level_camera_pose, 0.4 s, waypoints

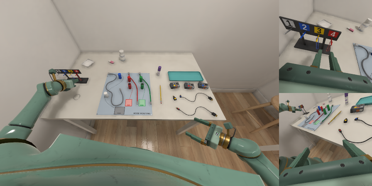R 301 544 138, -69 44 58, 70 18 70, 110. L -478 515 458, 0 58 82, 100 0 0, 24. Base. Camera 602, 0 83 56, 100 0 0
R575636284431544558570518570110 L380629365500558582600500500024 B500500500

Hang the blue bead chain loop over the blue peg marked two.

L372628364
